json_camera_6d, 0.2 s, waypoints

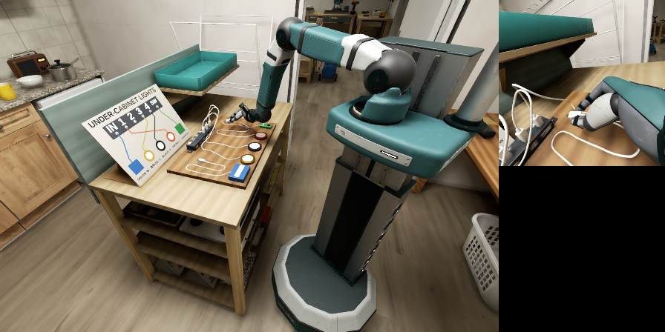R -99 -244 1215, -82 35 46, 14 -65 75, 2, tips 14 32 125, 17 55 127, 7 44 64. Base. Camera 644, -2 -78 -62
{"arm": {"position": [-0.099, -0.244, 1.215], "rotation": [-0.556, -0.679, -0.479, 0.145, -0.646, 0.749], "gripper": 0.002, "thumb": [0.014, 0.032, 0.125], "index": [0.017, 0.055, 0.127], "middle": [0.007, 0.044, 0.064]}, "base": [0.000, 0.000, 0.000]}

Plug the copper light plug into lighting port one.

{"arm": {"position": [-0.105, -0.258, 1.183], "rotation": [-0.647, -0.564, -0.513, 0.057, -0.707, 0.705], "gripper": 0.000, "thumb": [0.016, 0.047, 0.121], "index": [0.019, 0.040, 0.122], "middle": [0.007, 0.043, 0.063]}, "base": [0.000, 0.000, 0.000]}
